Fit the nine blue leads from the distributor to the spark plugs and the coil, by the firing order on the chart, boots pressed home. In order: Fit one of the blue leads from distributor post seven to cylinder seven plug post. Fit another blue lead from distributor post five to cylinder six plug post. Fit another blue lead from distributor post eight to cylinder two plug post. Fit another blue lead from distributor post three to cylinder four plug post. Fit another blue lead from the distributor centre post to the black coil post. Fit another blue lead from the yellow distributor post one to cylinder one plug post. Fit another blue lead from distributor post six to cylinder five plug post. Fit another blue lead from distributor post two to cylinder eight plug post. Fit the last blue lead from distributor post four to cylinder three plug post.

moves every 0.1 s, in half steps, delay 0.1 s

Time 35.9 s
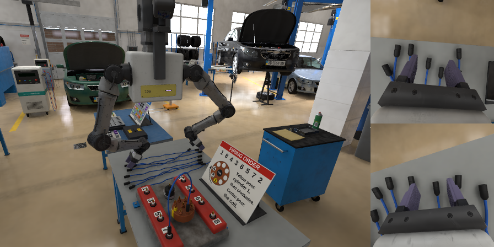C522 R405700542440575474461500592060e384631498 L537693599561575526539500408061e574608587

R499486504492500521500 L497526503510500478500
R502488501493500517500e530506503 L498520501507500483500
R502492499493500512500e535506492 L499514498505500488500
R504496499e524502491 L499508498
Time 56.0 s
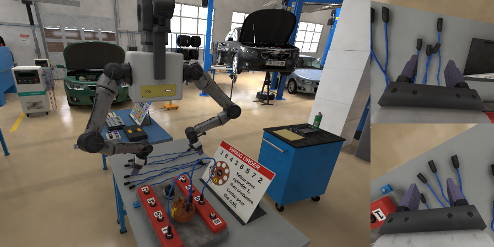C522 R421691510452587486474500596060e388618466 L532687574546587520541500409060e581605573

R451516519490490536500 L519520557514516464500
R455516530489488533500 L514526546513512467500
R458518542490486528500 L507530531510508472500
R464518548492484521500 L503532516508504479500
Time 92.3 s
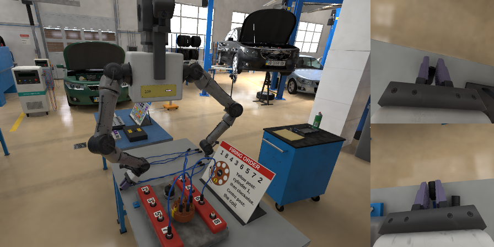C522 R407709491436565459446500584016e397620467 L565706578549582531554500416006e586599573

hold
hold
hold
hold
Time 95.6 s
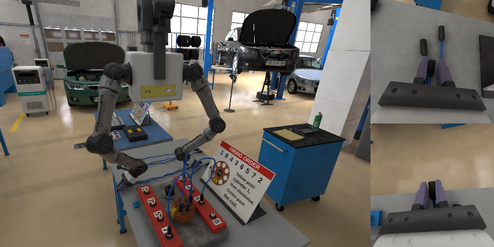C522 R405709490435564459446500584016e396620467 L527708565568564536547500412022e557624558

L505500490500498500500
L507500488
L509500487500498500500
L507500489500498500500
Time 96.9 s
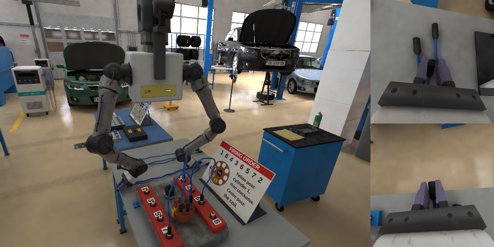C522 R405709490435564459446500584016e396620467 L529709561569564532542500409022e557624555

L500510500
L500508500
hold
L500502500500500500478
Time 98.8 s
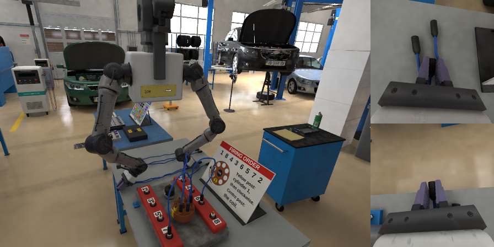C522 R405707490437567460446500584016e396620466 L528709561568567528539500408017e556624555

R499462517517500474500e431470479 L491464513488500529500
R496460522519500467500e420466482 L485460519485500534500
R499460525523502464500e412464491 L483458520484498538500
R514456519524504462500e419460487 L485454505483498541500
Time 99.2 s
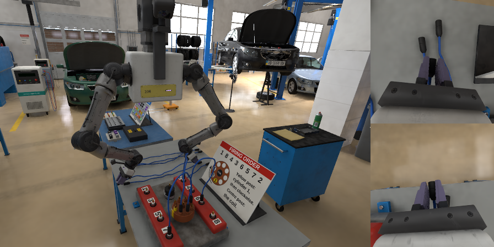C522 R405699494453583470446500584016e382614462 L526701565551583521539500408017e568617559

R529450506522508462500e437452479 L488448487483498541500
R550444491522510462500e454450472 L492442465483496541500
R561440482522514462500e462448472 L493436450482494539500
R568440477520516463500e467452474 L495436443480494539500
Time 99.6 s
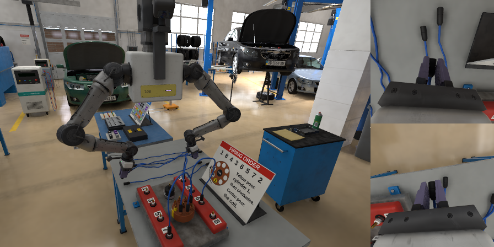C522 R414686494480597489453500588016e366601456 L523688559521597510542500409017e584602565

R570438477520516461500e470454478 L494434443480494539500
R573440478518516461500 L495434443482494539500
R572438476518516461500 L492434440480494539500
R575440473515516460500 L494438437480494537500
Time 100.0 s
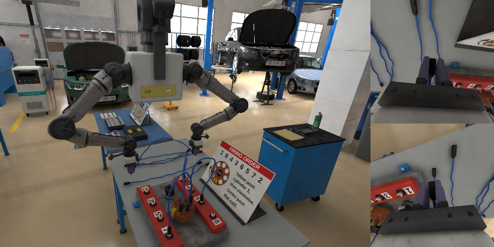C522 R429673489508600503464500593016e361593452 L522674546492600496545500411017e594588569

R581444470513516461500 L494442431479494535500
R593456454512520463500 L493460412481492533500
R603468440509524466500 L494478395484490530500
R606480429506524471500e540506480 L495494385487490525500e503498449
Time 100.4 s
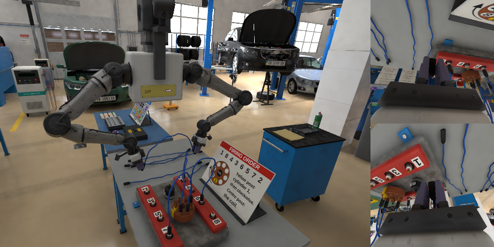C522 R446664482532594508475500597016e360590450 L520665532471594483550500413017e597581571

R607486426503524476500e550510479 L494500383487490520500e498506438
R608490422501526477500e556516483 L494504381487490520500
R609492424501526477500e555522490 L494506381487492519500
R605492425501524477500 L496508382487492519500
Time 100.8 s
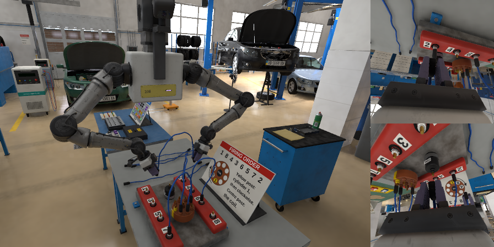C522 R471661464552586502496500600016e373593446 L519665503457586471556500417017e596583555

R603494425500524479500 L495510387486490517500
R590508431499520482500 L496520397488492514500
R574524440498514486500 L495530412491494511500
R553540453498510492500 L494540433
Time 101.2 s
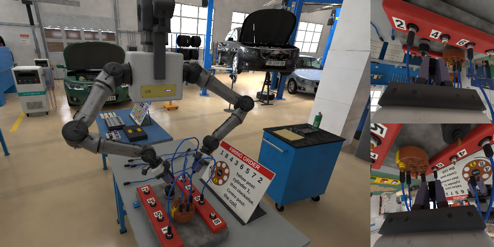C522 R489661451562578495509499600016e382597445 L518669483450578463560500420017e593585545

R536546466499506496500 L494546452497498503500
R521544481 L493544471
R513536488 L495534483
R507520494 L498518492
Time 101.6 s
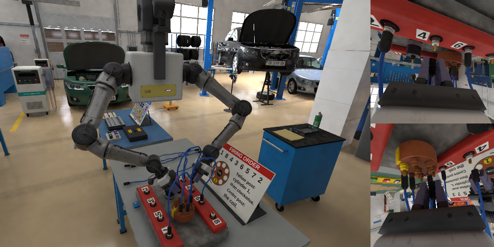C522 R496670444564576492512499599016e391601447 L516678474449576460561500421017e588590535

hold
hold
hold
hold
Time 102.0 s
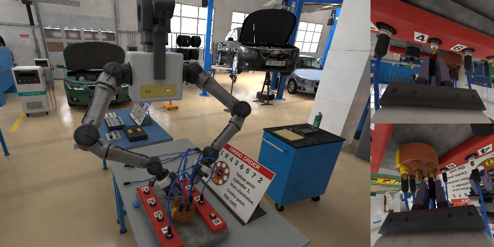C522 R497671443564577492512500599016e393602447 L516679473449576460561500421017e586591534

hold
hold
R500502500 L500502500
R500506500 L500506500
R500508500 L500510500499500502500
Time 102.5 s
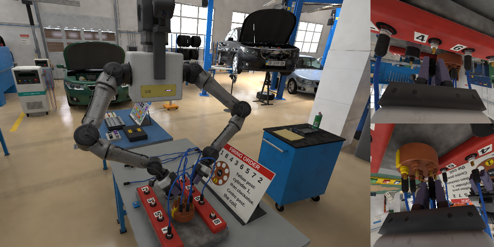C522 R497671443564577492512500599016e393602447 L516679473449576460561500421017e586591534

R500508500 L502510499
R500508500 L500510500
R500510500499500498500 L499510498
R498510501 L500512500
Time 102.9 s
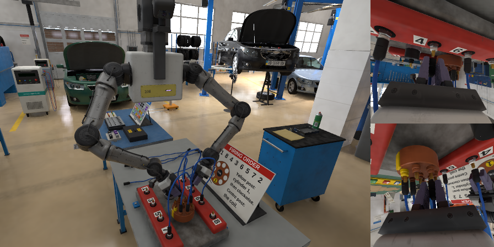C522 R497673443564576492512500599016e393603448 L516681473448576460561500421017e585592533

R500510500 L502510499
R499510498 L500510500
R500512500 L502512501
R500510500 L503514503
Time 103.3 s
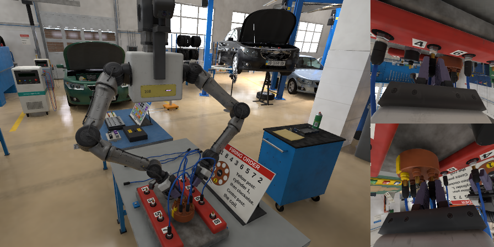C522 R497676443565576492512500599016e394604449 L516683473448575460561500421017e584593532

R500512500 L503514503
R500514500 L503514503
R500516500 L503516503
R500518500 L503518503
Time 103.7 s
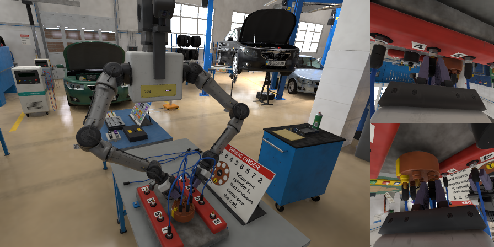C522 R497677443565576492512500599016e394605449 L516685473447575459561500421017e584594532

R500520500 L503522503
R500518500 L503518503
hold
hold
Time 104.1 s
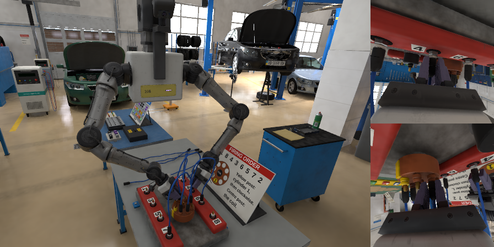C522 R497678443565575492512500599016e394605450 L516686473447574459561500421017e583594532

R500506500 L502506501
R500500500 L501498502
R500498500 L500496500
hold
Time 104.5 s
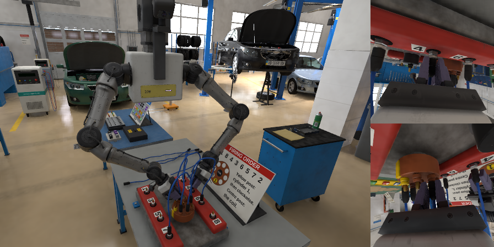C522 R497678443565576492512500599016e394605449 L516686473448576460561500421017e583595532

hold
L500500500
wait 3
R500498500500500500510 L500500500500500500510
R500498500500500500506 L500500500500500500506
hold
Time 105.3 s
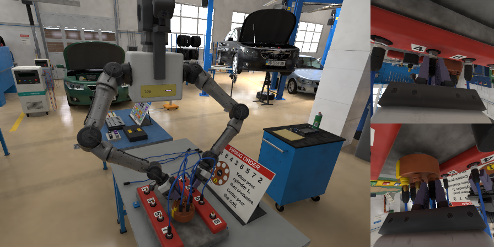C522 R497678443564576492512500599017e395605449 L516686473448576460562500421017e583594532

hold
hold
hold
hold
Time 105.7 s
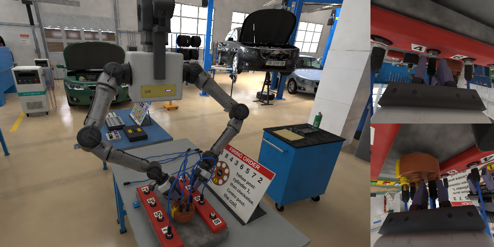C522 R497678443564576492512500599022e394605449 L516686473448576460561500421027e583594532

hold
hold
hold
R494494500 L504496505
R482478501 L515482516
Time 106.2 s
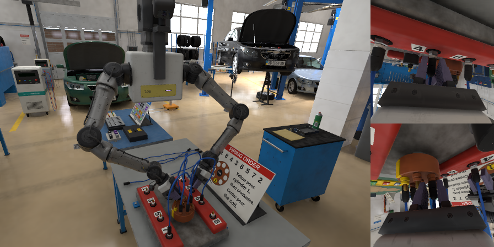C522 R497678443564576492512500599022e394605449 L516686473448576460561500421023e584594532

R468460505 L526468530
R457442509501498502500 L531456547501500498500
R443440519502494506504 L528454567503502497507
R428460538501488510500 L519458592506506492500
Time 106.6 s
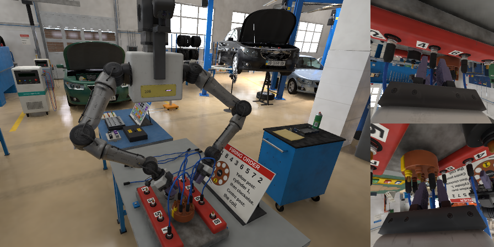C522 R489668445564577493511500599022e383599447 L521678481449577460562500421023e591588542

R416490561501480516508 L509462614511508486516
R409520579501472523500 L498470626513508481500
R406536584499468525512 L493474623515510479526
R407544586498466528500e473488502 L491476622516512478500
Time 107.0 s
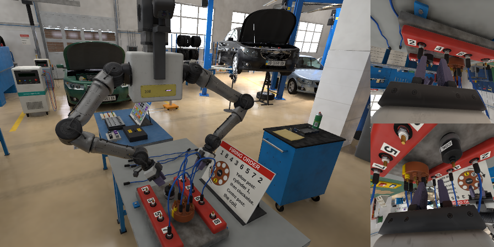C522 R472667458553584502495500600034e372594447 L523670504456584469557499418035e597583561

R409544586496468528504e480494504 L491476624516512478518
R412542583494468529500e486502508 L493480623516510476500
R417542579493470531500e495510510 L501488616517508472503
R432536560489474534500 L517504599518504470500
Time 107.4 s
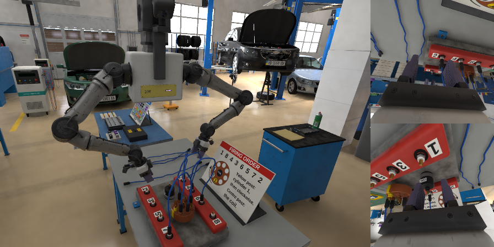C522 R455675474537593509475501597038e369594448 L522666527468593481551500414057e598580570

R454526541486478538500 L532520580521500466500
R468520526485482540500 L543532567523498464500
R474518518483484541500 L545540560523496464500e491522492
R478518517480486539500 L548542557523496464500
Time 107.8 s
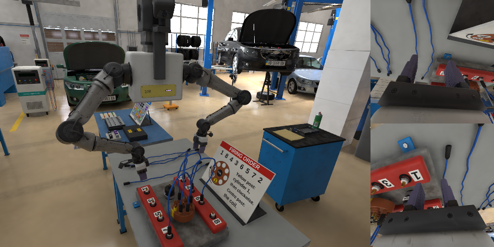C522 R443681484506600503458500591038e377599448 L529670547494600497551500414060e596582575

R480518516480486537500 L547540553522496462500
R480518518478486538500 L548540557524496462500
R480518518478486538500e572532512 L546542555525496463500
R482516518478486538500 L546542555523496464500
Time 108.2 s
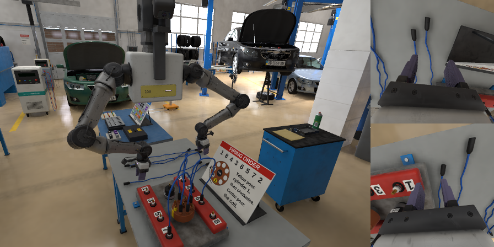C522 R438685488479597487449500586038e391606450 L539679559521597513553500415060e593589573

R482518516475486537500 L543540552523496464500
R482520518475486535500 L540540549525496463500
R486524517475490535500 L533542540523496466500
R493528511476494532500 L522540525522496468500
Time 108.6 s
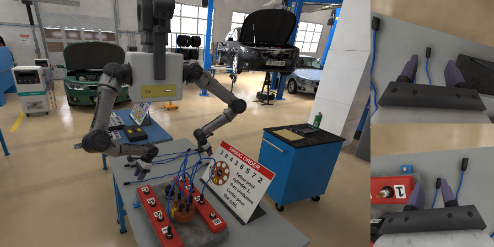C522 R435689491460587470441500581038e401611455 L548686568542586528555500417060e589595572

R498528509479496527500 L510536514521498471500e461550466
R499526504484498522500 L501530502516500476500
R501524502487498519500 L498526499513500481500
R502520501489500514500 L498520499511500486500
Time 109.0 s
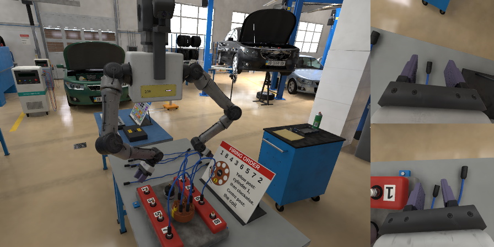C522 R434695493444570456438500579038e412619465 L550695572559570540557500418060e580607565

R503512503492500509500 L498512499508500491500
L499506498503500495500
R500502500
hold
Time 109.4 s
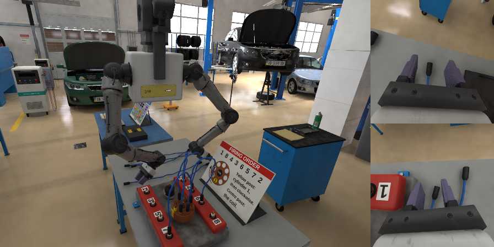C522 R434697494440564453438500578038e414621468 L550697572563564543557500418060e577609563

hold
hold
R499512498 L500512500500500500467
R498526499500502500500 L500526500
R496538501 L498538501
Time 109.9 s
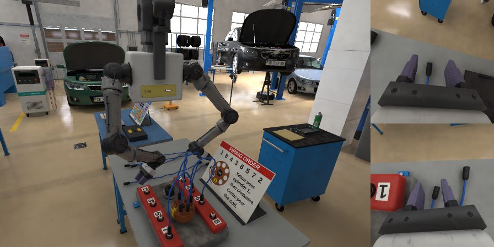C522 R434699493440564453438500579038e415621469 L550699572563564543557500418060e576611563

R499544502 L498542501
R500542500500500500500 L498542501
R500536500 L500536500
R500526500 L500528500
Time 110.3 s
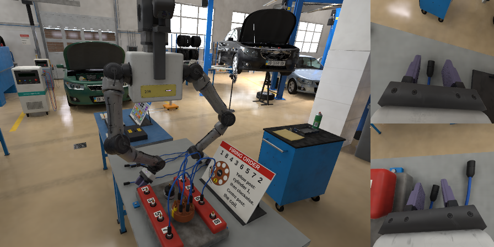C522 R434708493439564453439500579038e416624475 L550708572563564544557500418039e571615562

R501518502 L500520500
R501510502 L500510500
R500504500
R500504500500500500462 L500504500501500502473
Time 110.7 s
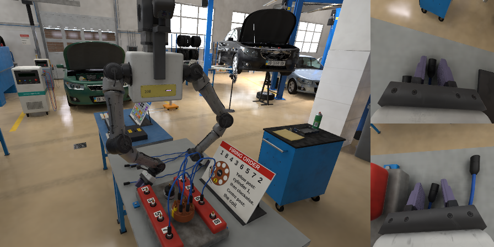C522 R434711494439564453439500579038e417625476 L550711572563564544557500418027e569616562

hold
L500504500498500501500
hold
hold
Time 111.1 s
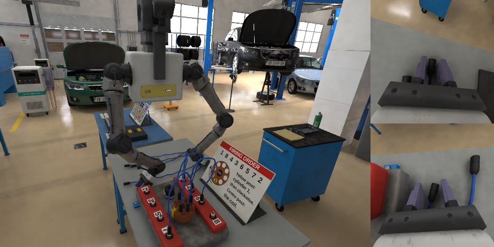C522 R434711493439563453439500579033e417625476 L550711572563564544557500418019e569616562

hold
hold
hold
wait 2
R497496505506500492500 L499496502495500506500
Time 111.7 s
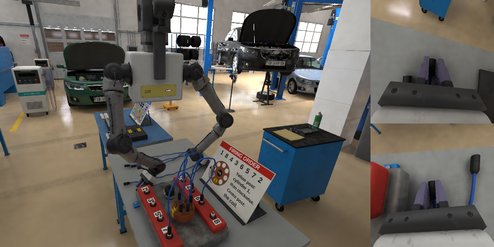C522 R434711494439564453439500579016e417625476 L550711572563564544557500418017e570616562

R495488510511500486500e480488468 L495486506489500514500
R496476516517500480500 L493474511485500521500
R497466520520500475500 L491466513483500526500
R496458522522500470500 L486460517478498532500e553444532
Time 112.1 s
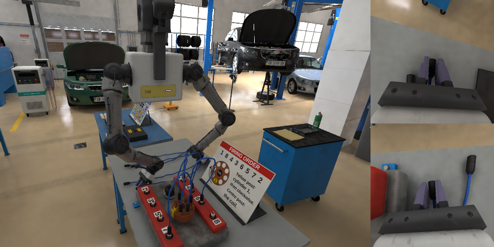C522 R433708496445572457439500579016e413623471 L549708573557572539557500418017e575612565

R496456520526502467500 L479454515475498535500
R500452508528504467500 L474450495475494535500
R504450493527506465500 L466450477475490535500
R507452473525508465500 L457454452472486533500
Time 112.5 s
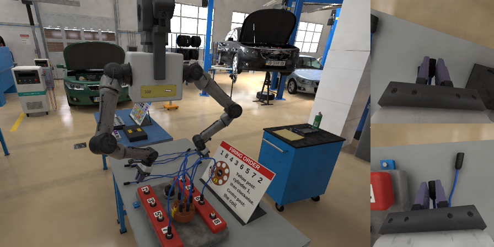C522 R433697499467591475440500580016e397614458 L544697575534591525559500420017e588597574

R509452462524510468500 L449452436474482533500
R512452455522510468500e432436454 L447452426474480531500
R515452452521510466500e430434460 L447452426471480529500
R515452452521510465500e426434470 L443452427471480528500
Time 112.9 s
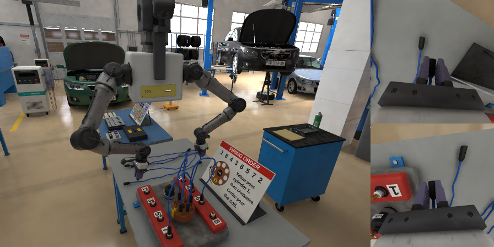C522 R435687491489599493446500584016e382601448 L533686561509599509569500428017e591591576

R513452452521512465500 L444452425471480528500
R515452452521512465500 L444454423468478526500
R521454450519512465500 L443454421468478524500
R536460445517512468500 L436458413469476522500e489524484
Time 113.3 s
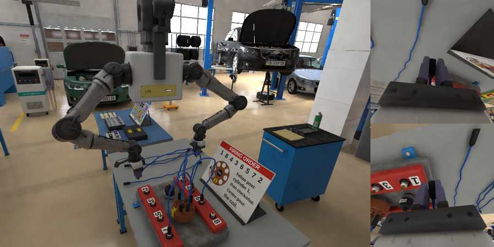C522 R439676481515599508453500588016e368588445 L521676545490599487580500440017e591590577

R554466438514514471500 L435462401472474519500
R573476430511516474500 L434470392475472514500
R584484431510516478500 L434478392478470511500
R590490431507516481500e551494474 L434480390481470508500
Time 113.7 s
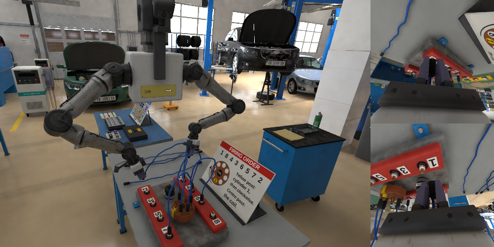C522 R451670467536592514463500593016e369583441 L507669524483592465590500456017e585601570

R593490428506516479500 L436480390481470506500
R591490429504516480500 L436480390480470504500e430568440
R590490431505516482500 L436482392480470504500e422564436
R590490431505516482500 L438482389480470504500e417558437
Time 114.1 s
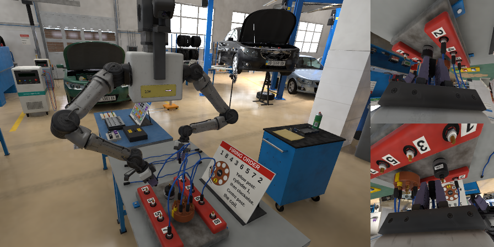C522 R468668454549586514473500596016e378583438 L495665504488587452597500475016e574613561

R590492431503516480500 L441486394480472504500e416550442
R589496440502512485500 L455498407484476501500e426536449
R585504449501510489500 L476514421487482500500e444524460
R575514463500506492500 L497532442492490500500e470510476
